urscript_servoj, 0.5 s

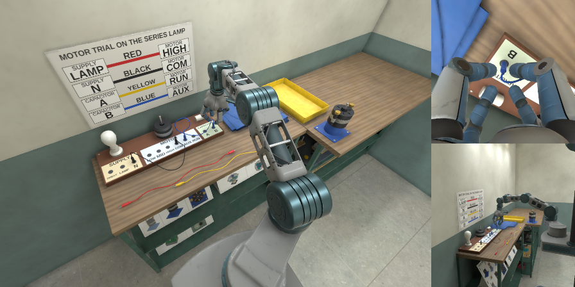R joints 64 -57 59 46 -5 67 -88, 696 -198 98, 14 2 -99, 7 100 3, 34, tips 0 -26 158, 26 0 158, 0 26 158, -26 0 158. Torso joints 584. Base. Camera 10 129 755, 60 -29 -74, -44 -90 0
servoj([1.1098, -0.9971, 1.0352, 0.8057, -0.0805, 1.1648, -1.5369])
rq_move(201)
set_thumb([0.000, -0.026, 0.158])
set_index([0.026, 0.000, 0.158])
set_middle([0.000, 0.026, 0.158])
set_ring([-0.026, 0.000, 0.158])
set_torso([0.584])
set_base([0.000, 0.000, 0.0000])

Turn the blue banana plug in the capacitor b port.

servoj([1.0956, -0.9903, 1.1044, 0.8165, -0.0531, 1.0852, -1.5635])
set_thumb([0.000, -0.027, 0.158])
set_index([0.026, 0.000, 0.157])
set_base([0.000, 0.000, -0.0001])
